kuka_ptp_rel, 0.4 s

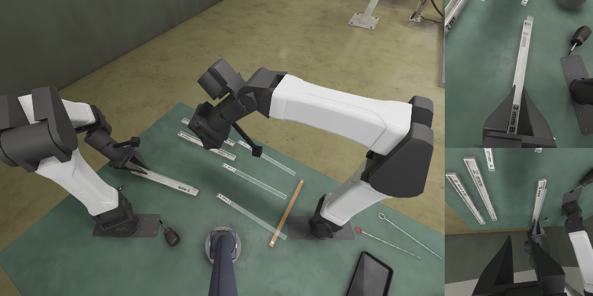R joints 58 2 94 48 80 -13, 247 42 986, 16 60 -79, -97 26 0, 32. L joints -23 8 129 69 66 41, 229 267 848, -21 -54 -82, -94 35 1, 14. Camera -88 1 1435, 58 1 -82, 1 -100 0

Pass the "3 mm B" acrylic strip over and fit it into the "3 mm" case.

L: PTP_REL {A1 0.58, A2 0.08, A3 0.69, A4 -1.03, A5 -0.05, A6 0.49}
L: GRIP(4.0)
